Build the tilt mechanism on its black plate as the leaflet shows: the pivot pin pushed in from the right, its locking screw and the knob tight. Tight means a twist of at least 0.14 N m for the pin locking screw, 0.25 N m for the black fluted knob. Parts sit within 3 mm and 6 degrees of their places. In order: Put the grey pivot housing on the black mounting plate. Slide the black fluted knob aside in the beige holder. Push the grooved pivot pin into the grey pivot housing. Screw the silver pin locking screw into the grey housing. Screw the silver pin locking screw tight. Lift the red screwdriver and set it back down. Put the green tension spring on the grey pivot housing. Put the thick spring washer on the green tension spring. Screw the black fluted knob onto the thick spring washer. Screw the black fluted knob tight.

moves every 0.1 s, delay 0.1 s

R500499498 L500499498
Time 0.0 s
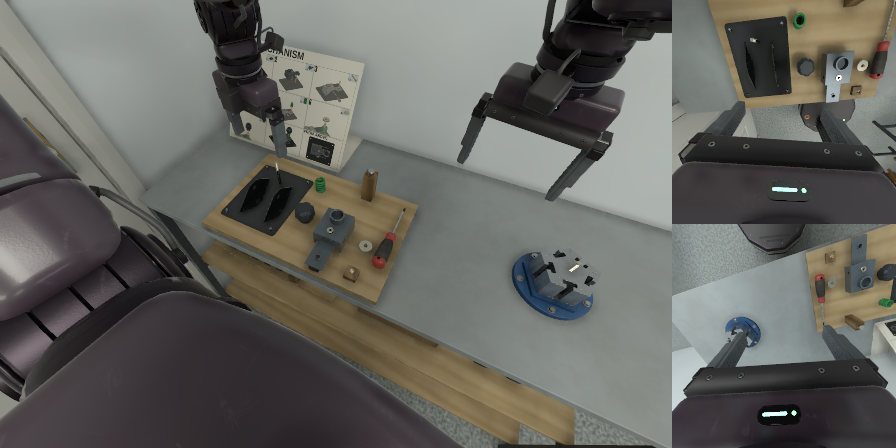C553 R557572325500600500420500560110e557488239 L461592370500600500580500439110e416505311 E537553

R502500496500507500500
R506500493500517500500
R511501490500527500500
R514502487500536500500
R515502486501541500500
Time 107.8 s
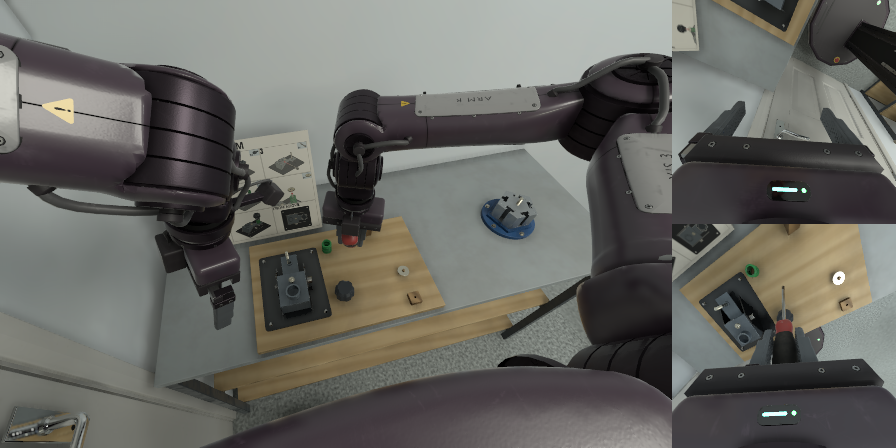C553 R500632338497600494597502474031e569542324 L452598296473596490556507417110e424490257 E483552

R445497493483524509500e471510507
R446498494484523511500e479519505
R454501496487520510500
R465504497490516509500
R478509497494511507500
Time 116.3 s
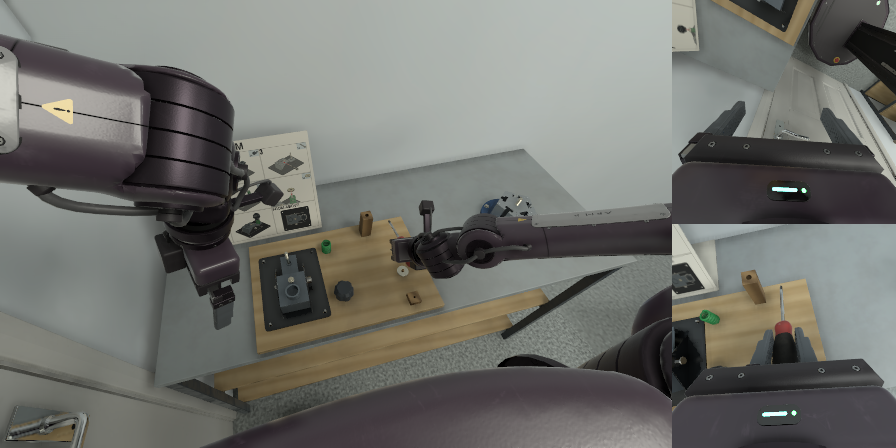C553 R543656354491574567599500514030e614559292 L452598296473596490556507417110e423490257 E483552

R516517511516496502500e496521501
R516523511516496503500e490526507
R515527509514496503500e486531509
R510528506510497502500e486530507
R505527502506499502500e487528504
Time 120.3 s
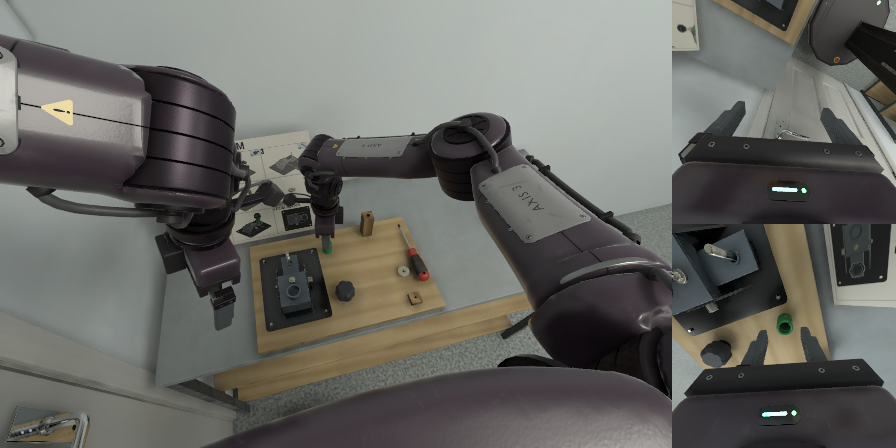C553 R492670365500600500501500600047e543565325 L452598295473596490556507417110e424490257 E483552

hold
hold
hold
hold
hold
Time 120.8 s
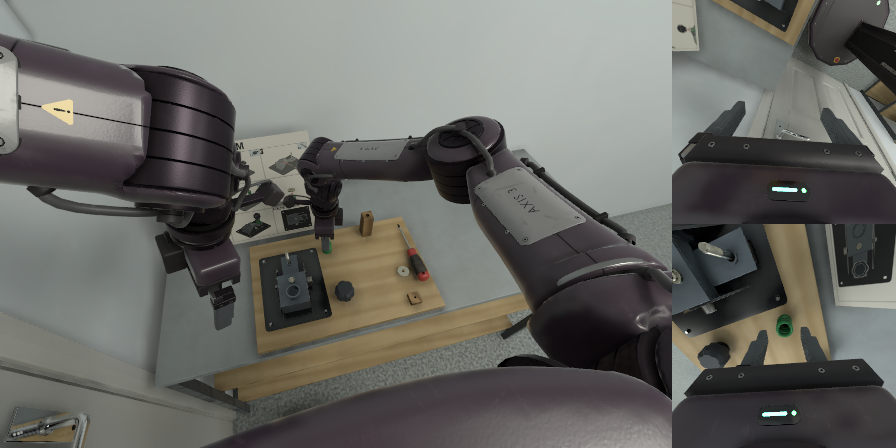C553 R492671366500600500501500600047e543565325 L452598296474596490556507417110e424490257 E483552

R501508499
R501516499
R501518498
R500514499501501500500
R501508498
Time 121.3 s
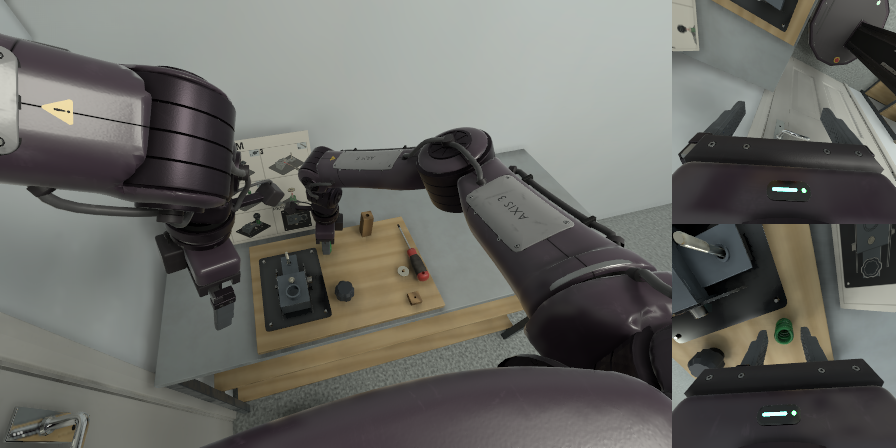C553 R492678366500600500501500600047e540569324 L452598296473596490556507417110e424490257 E483552

hold
hold
R500499499500500500460
R500499499500500500460
R500499498500500500460
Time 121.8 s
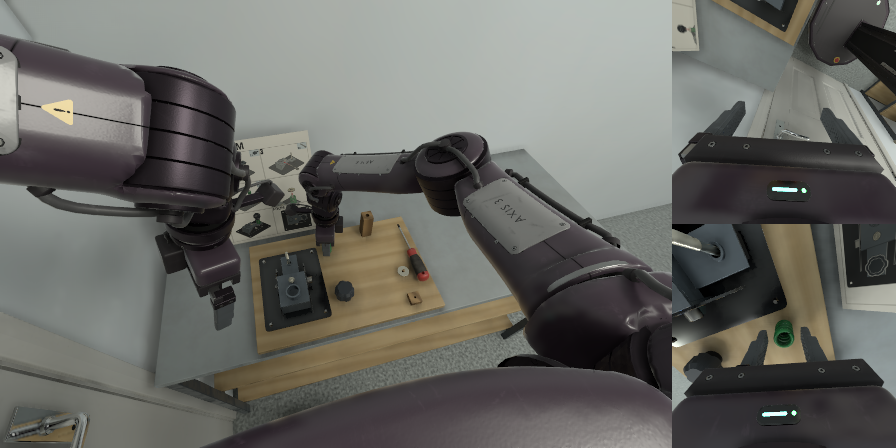C553 R492679366500600500502500600047e540570324 L452598296473596490556507417110e424490257 E483552

hold
R500499499500500500460
R501499499500500500472
hold
hold
R500499498
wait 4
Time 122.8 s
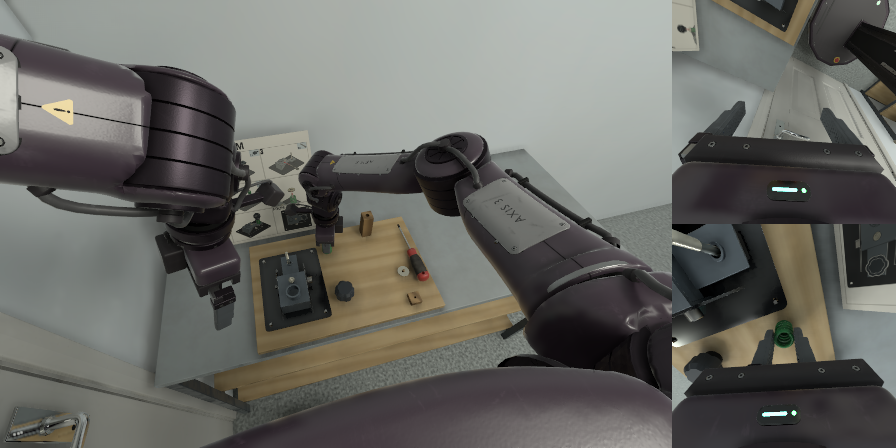C553 R492679366500600500502500600027e540570324 L452598296473596490556507417110e424490257 E483552

R500485499
R500470498
R499457498
R496451495
R489451492
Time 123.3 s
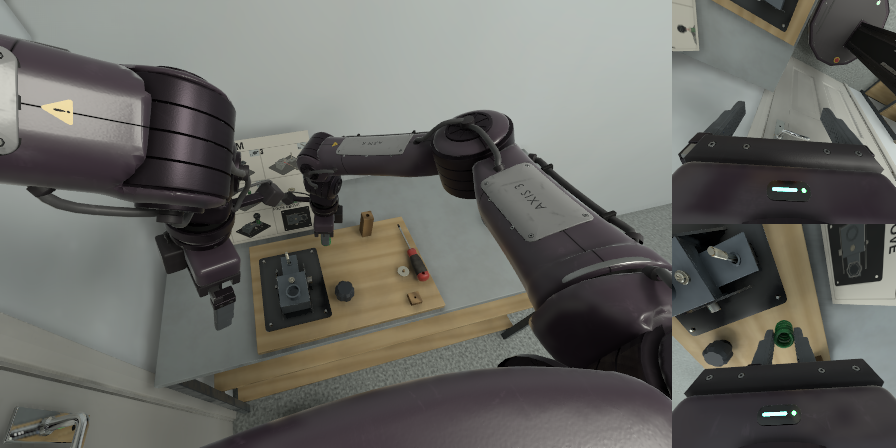C553 R491662365500600501502499600027e546560326 L452598295473596490556507417110e424490256 E483552

R481457488
R470471482
R462486477e470492496
R462497477e466497496
R466502480
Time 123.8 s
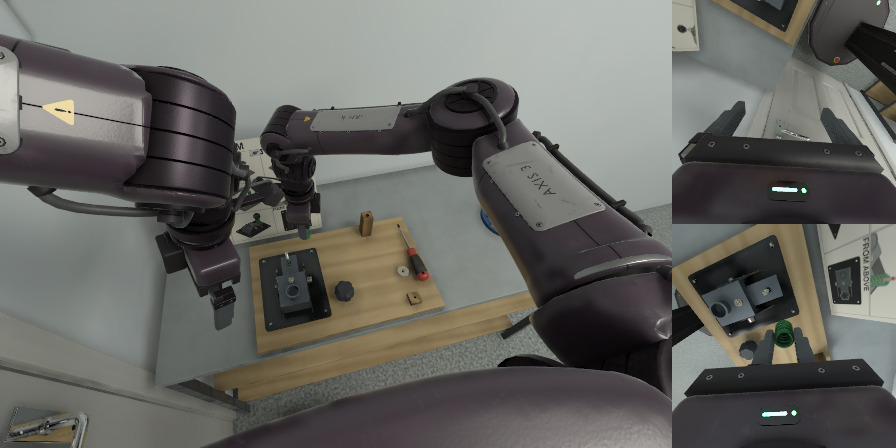C553 R475649356501600500502500600027e536553325 L452599296473596490556507417110e424490257 E483552

R474508484
R482512488
R492515493
R498514497
R501509499
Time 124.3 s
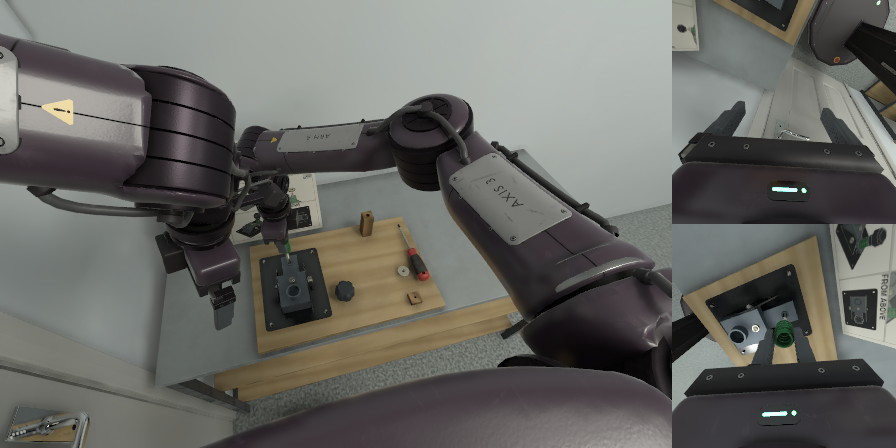C553 R466656351501600500502500600027e528557323 L452598296474596490556507417110e424490257 E483552

hold
hold
hold
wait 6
R501503499
R502508500
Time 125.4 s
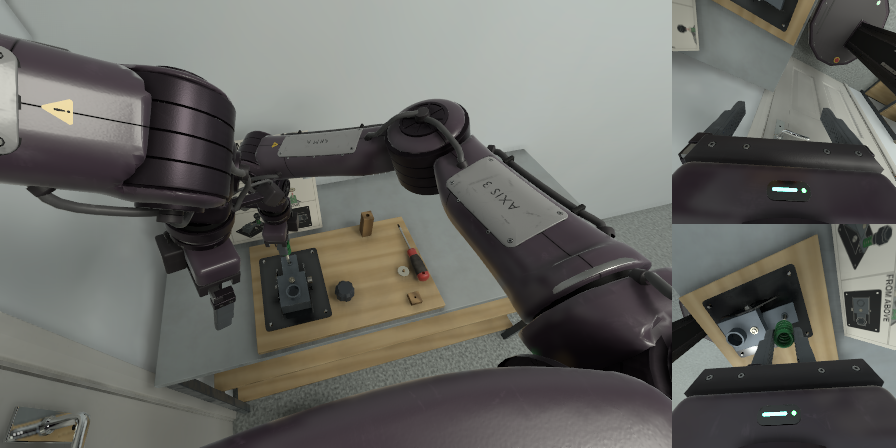C553 R466657351500600500502500600027e528558323 L452598296474596490556507417110e424490257 E483552

R502514500500500501500
R501519499
R501521499
R501520499
R501516499
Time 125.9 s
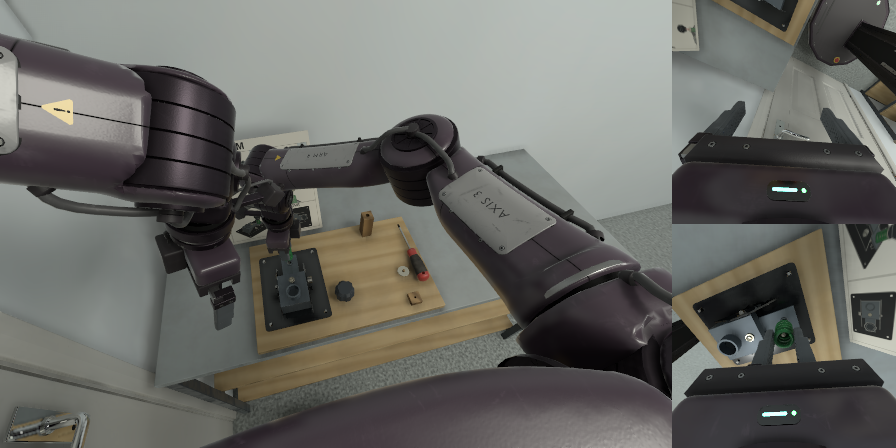C553 R466667352500600500502500600027e526564321 L452598296474596490556507417110e424490257 E483552

R501511498
R501508498
R501507499
R501503499
hold
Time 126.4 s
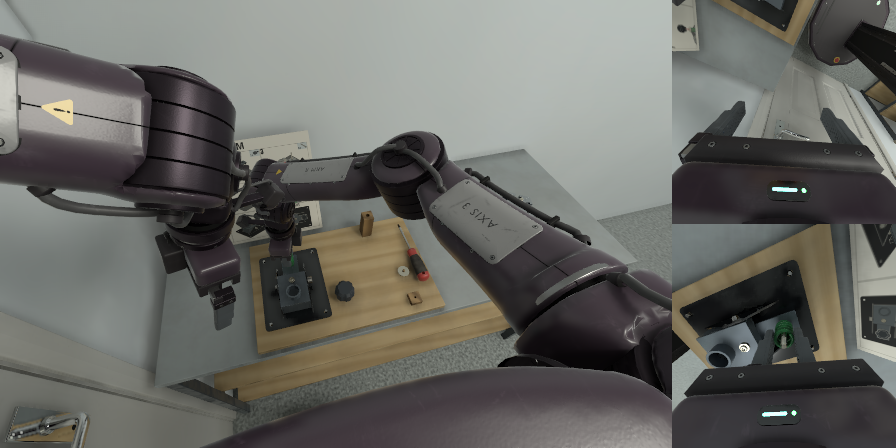C553 R466672352500600500502500600027e524567320 L452598296473596490556507417110e424490257 E483552

hold
R501500499500500500515
hold
hold
hold
hold
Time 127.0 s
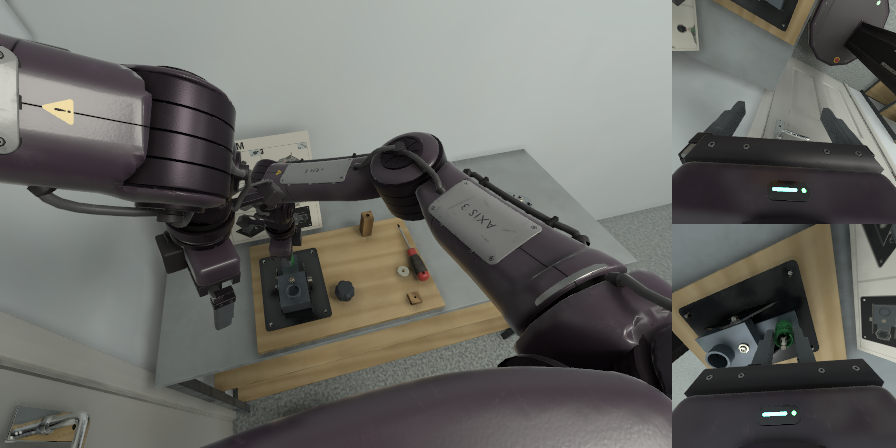C553 R466673352500600500502500600040e524567320 L452598296474596490556507417110e424490257 E483552

hold
R501491498
R501478498
R504469499
R511469498
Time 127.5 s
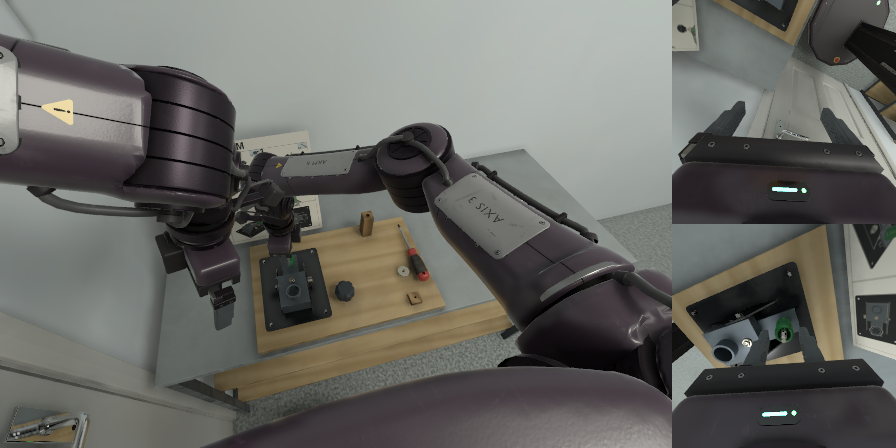C553 R467665351500600500502500600042e528562322 L452598296474596490556506417110e424490257 E483552

R525474498500500500504
R543481497
R555488496
R560493496
R561496496
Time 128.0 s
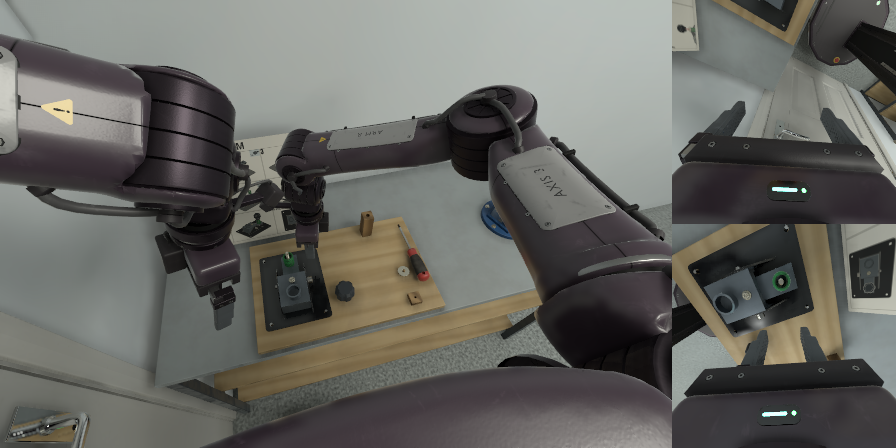C553 R490656350499600501502499600046e553554327 L452598296474596490556506417110e424490257 E483552

R560498496
R559501495
R559503495
R558505496e543495485
R556507496
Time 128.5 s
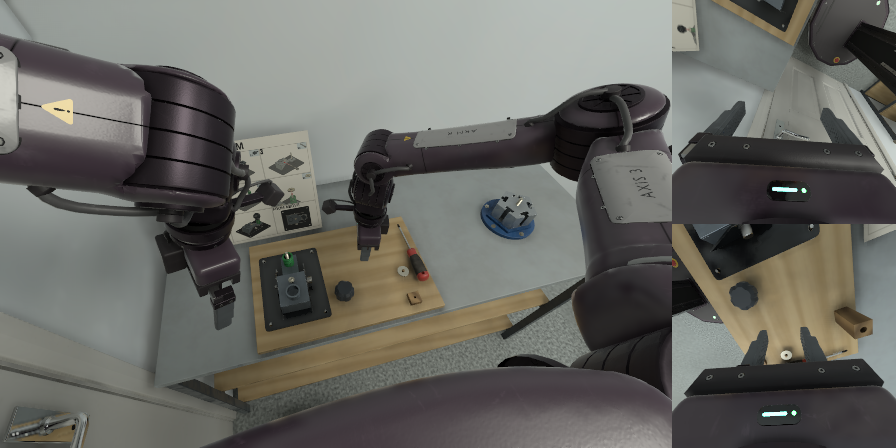C553 R522657349499600500502500600046e582552320 L452599296474596490556506417110e423490257 E483552

R549511496
R541514496
R533519497
R524525498
R516526498
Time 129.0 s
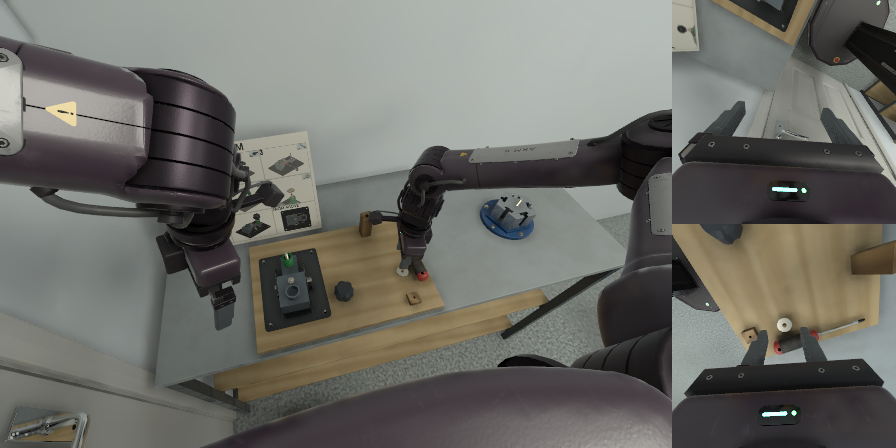C553 R543667348499600500502500600046e594555313 L452599296473596490556507417110e423490257 E483552

R507521498
R501514499
R500506499
R500502498
hold
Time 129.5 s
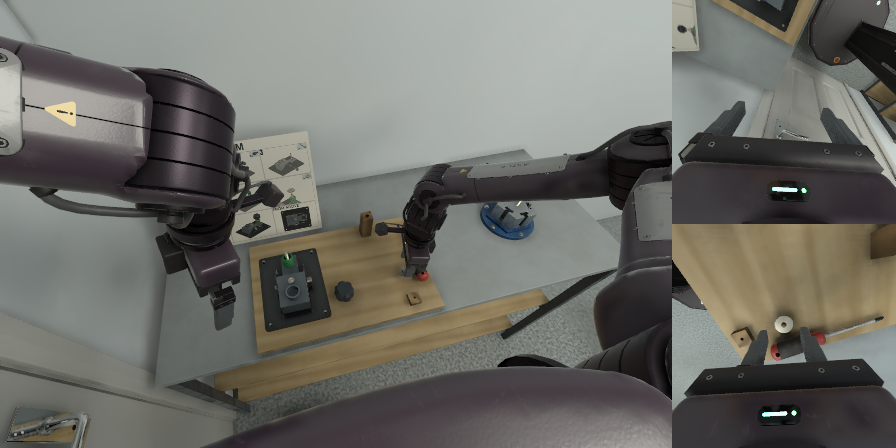C553 R546674347500600500502500600046e594558313 L452599296473596490556507417110e423490257 E483552

hold
hold
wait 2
R498499499
R498498499
hold
